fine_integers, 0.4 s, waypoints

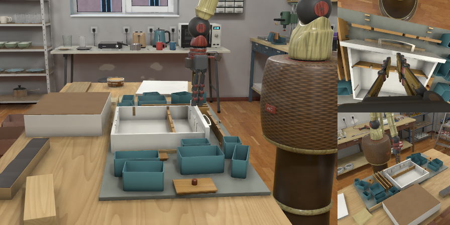R 462 -127 149, 3 -1 -100, 10 99 0, 18. Base. Camera 1141 1201 509, -38 -89 -27, -92 39 0
46247,-12748,14920,1620,31119,-79,1829,0,0,0

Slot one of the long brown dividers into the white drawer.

43095,-11703,14034,-5542,30759,-52,1832,10,7,1
